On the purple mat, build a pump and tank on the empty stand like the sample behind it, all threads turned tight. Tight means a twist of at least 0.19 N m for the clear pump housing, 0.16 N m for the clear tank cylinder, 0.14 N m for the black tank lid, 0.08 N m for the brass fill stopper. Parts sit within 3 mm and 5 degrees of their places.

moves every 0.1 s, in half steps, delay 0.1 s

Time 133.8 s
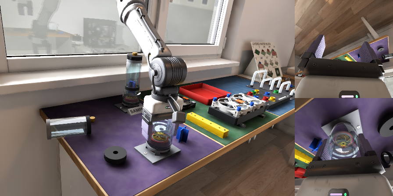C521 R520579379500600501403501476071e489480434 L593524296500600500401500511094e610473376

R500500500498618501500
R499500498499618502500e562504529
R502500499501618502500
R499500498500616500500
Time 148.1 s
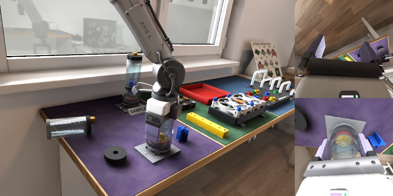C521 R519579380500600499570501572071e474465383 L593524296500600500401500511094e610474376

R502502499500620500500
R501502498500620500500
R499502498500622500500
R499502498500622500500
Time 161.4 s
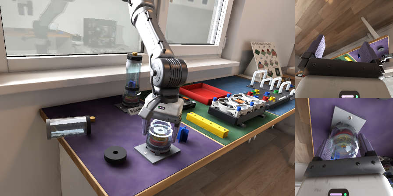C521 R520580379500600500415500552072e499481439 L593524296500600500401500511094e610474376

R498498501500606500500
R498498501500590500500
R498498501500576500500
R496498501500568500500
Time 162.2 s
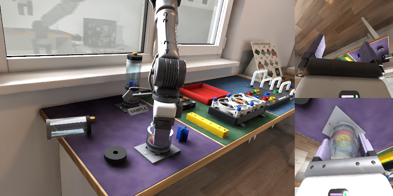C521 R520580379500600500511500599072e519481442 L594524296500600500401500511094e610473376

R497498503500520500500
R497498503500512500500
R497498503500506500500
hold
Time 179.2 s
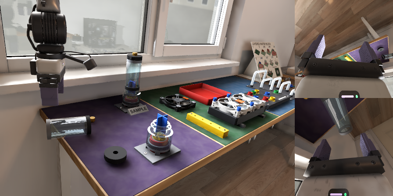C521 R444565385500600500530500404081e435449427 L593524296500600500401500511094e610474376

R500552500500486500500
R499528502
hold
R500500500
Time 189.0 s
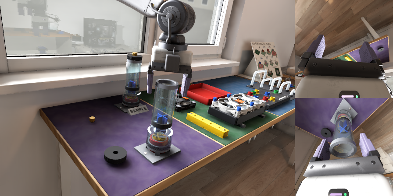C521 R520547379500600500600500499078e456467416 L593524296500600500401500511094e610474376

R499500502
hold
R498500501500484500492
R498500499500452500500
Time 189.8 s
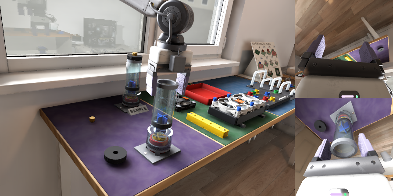C521 R520547379500600500587500549070e453463407 L593524296500600500401500511094e610474376

R500500500500436500483
R500500500500468500500
R500500500
hold
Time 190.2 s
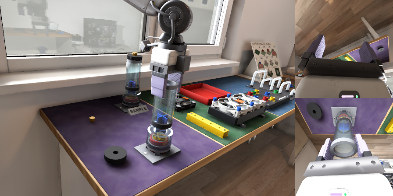C521 R520547379500600499563500577059e452461403 L593524296500600500401500511094e610474376

R500500500500528500500
R500500500500574500492
R500500500500608500500
R500500500500620500500
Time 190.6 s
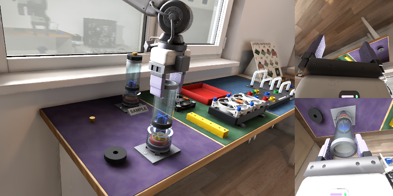C521 R520547379500600499586500551058e453464409 L593524296500600500401500511094e610474376

R500500500500620500500e522526565
R500500500500620500500
R500500500500620500500
R502500499500620500500
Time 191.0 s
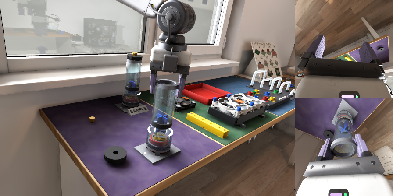C521 R520547379499600500594500466058e458469422 L593524296500600500401500511094e610474376

R502500499499620498500
R502500499499622498500e547522566
R502500499499620498500
R500500500500620500500
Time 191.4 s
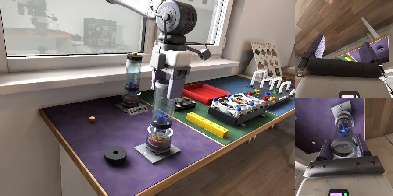C521 R520547379500600500534500406058e468473435 L593524296500600500401500511094e610473376

R502500499500620500500
R502500499500620500500e577518562
R502500499500620500500
R502500499500620500500
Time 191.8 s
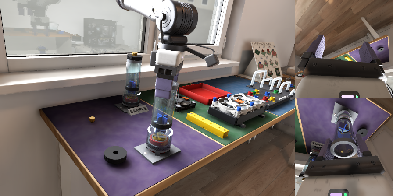C521 R520547379500600500449500414058e483477448 L593524296500600500401500511094e610474376

R500500500500620500500
R502500499498620501500
R501500498498620501500
R499500498500620500500
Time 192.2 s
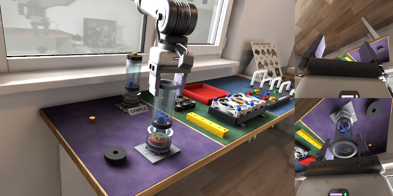C521 R520548379500600500401500484058e504478456 L593524296500600500401500511094e610474376

R499500498500622500500
R500500500500620500500
R500500500500594500500e579488495
R500500500500546500500
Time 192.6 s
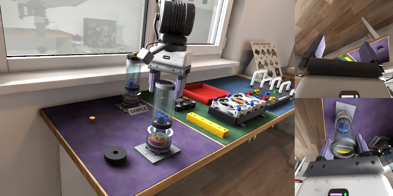C521 R520548379500600500424500565058e526476457 L594524296500600500401500511094e610474376

hold
hold
R500500500500500500512
hold
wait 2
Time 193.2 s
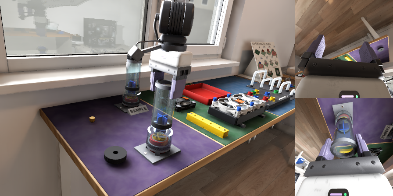C521 R520548379500600500432500574058e527475456 L593524296500600500401500511094e610473376

hold
hold
R500500500500492500500
R500500500500452500500
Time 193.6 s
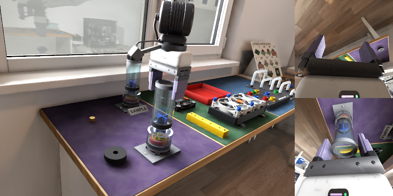C521 R520548379500600500431500572070e526476456 L593524296500600500401500511094e610473376

R499500498500408500500
R498500499500384500500
R500500500500380500500
R502500499499380498500
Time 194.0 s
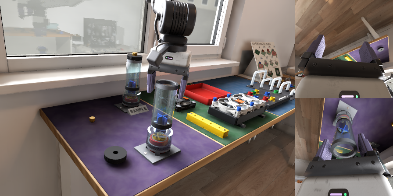C521 R520548379499600500400499505070e506478456 L593524296500600500401500511094e610473376

R500500500499382498500
R500500500500382500500
R500500500500380500500
R500500500502382499500
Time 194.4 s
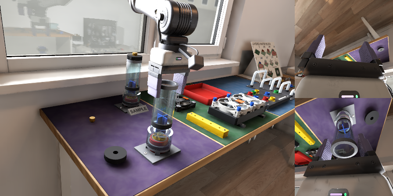C521 R520548379499600500432499427070e484477448 L593524296500600500401500511094e610473376

R499500498502382499500
R499500498499382498500
R500500500499382498500
R500498500500382500500
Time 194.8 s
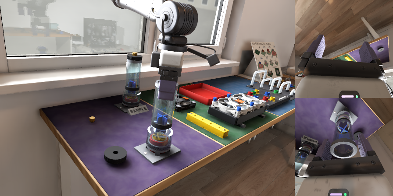C521 R520548379499600500512500401070e468473436 L593524296500600500401500511094e610473376

R501498498500382500500
R500500500502382499500
R500500500502382499500e466480443
R500500500500382500500
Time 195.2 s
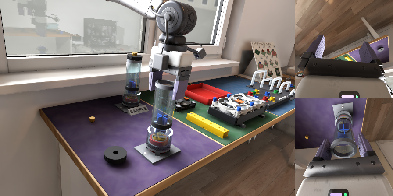C521 R520548379499600500583501444070e459469422 L593524296500600500401500511094e610474376

R502500499499382498500
R499500498500382500500
R499500498502382499500
R500500500502382499500
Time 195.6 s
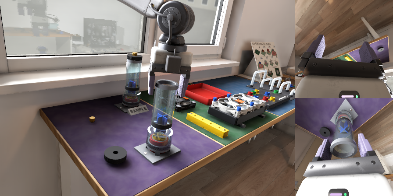C521 R520548379500600500596500527070e454464409 L593524296500600500401500511094e610474376

R500498500500390500483
R500498500500428500500
R500500500
hold
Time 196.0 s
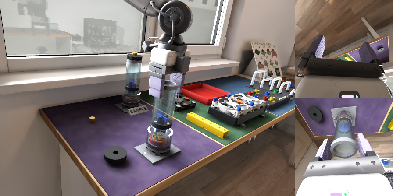C521 R520548379500600500569500573060e452461401 L593524296500600500401500511094e610474376

hold
hold
R500500500500508500500
R500500500500548500493e505514532
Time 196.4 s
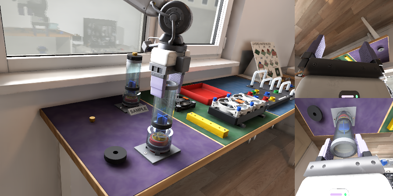C521 R520548379500600500570500571058e452461402 L593524296500600500401500511094e610474376

R500500500500594500504
R500500500500616500500
R500500500499620498500
R500500500500622500500
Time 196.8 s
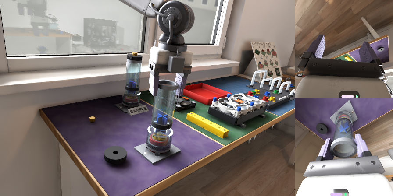C521 R520548379500600500600500503058e455466413 L593524296500600500401500511094e610474376

R502500499500622500500
R500500500499620498500e531524566
R502500499500620500500
R502500499500620500500
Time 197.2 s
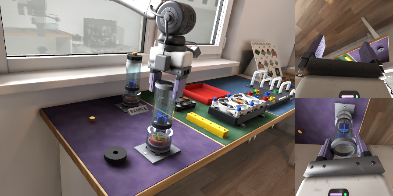C521 R520548379500600500566500425058e461471427 L593524296500600500401500511094e610474376

R500500500500620500500
R502500499500620500500
R502500499500620500500e565520565
R502500499500620500500
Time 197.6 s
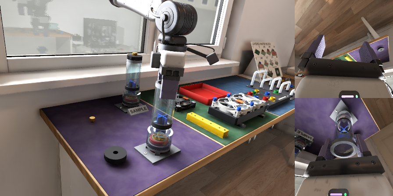C521 R520548379500600500484500401058e472475440 L593524296500600500401500511094e610474376

R502500499500620500500
R502500499500620500500
R502500499500620500500
R502500499500620500500
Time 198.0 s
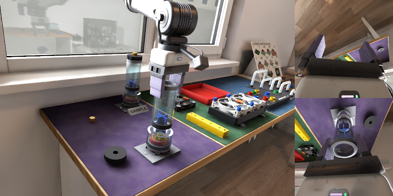C521 R520548379500600500414500450058e490478451 L593524296500600500401500511094e610474376

R502500499500620500500
R499500498500620500500
R499500498500620500500
R499500498500620500500
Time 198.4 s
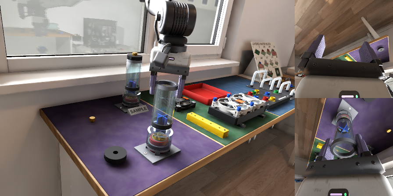C521 R520548379500600500406500535058e512477457 L594524296500600500401500511094e610474376

R500500500500612500500
R500500500500570500500e557492497
R500500500500528500500
hold
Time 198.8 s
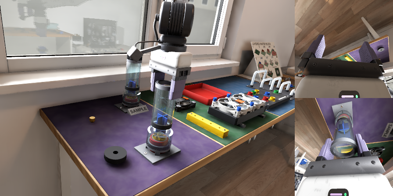C521 R520548379501600500438500578058e526476456 L593524296500600500401500511094e610474376

hold
R500500500500498500512
hold
hold
hold
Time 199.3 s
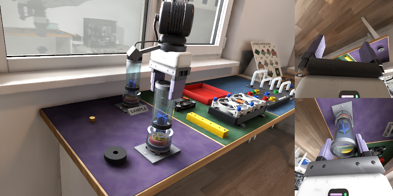C521 R520548379501600500438500578062e526476456 L593524296500600500401500511094e610474376

hold
hold
R500500500500492500500
R499500498500452500500
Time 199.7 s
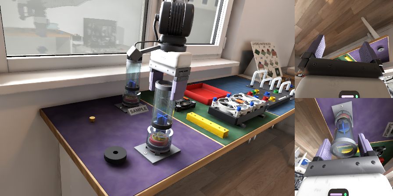C521 R520548379501600500437500578070e526476456 L593524296500600500401500511094e610474376

R499500498498408501500
R498500501498386501500
R500500500500380500500
R500500500500382500500
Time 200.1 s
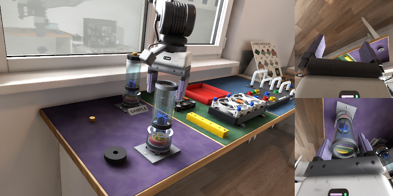C521 R520548379500600500403500523070e505478456 L593524296500600500401500511094e610474376

R498500501500382500500
R500500500502382499500
R499500498502382499500
R499500498499380498500
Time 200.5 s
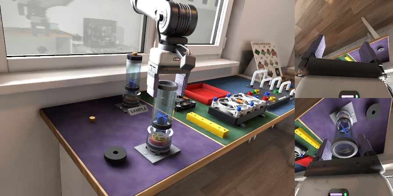C521 R520548379499600500419500441070e484477448 L593524296500600500401500511094e610474376

R500500500499382498500
R500500500500382500500
R502500499500382500500
R500500500500382500500
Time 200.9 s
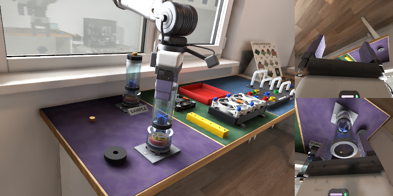C521 R520548379499600500494500400070e468474435 L593524296500600500401500511094e610474376

R500498500502382499500
R499498498502382499500
R499500498499382498500
R500500500499382498500
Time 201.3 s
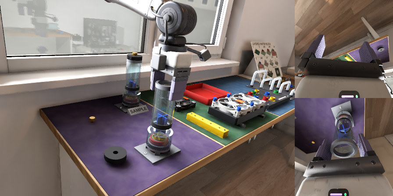C521 R520548379499600500572500431070e458469422 L593524296500600500401500511094e610474376

R500500500500382500500e476480444
R502500499500382500500
R500500500500382500500
R500500500500380500500
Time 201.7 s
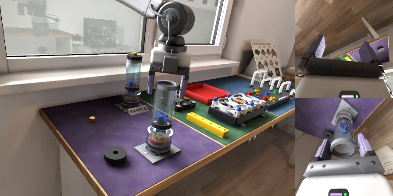C521 R520548379500600499600500510070e454464409 L593524296500600500401500511094e610474376

R499500498500388500483
R500500500502430499500
R500498500502474499500
hold
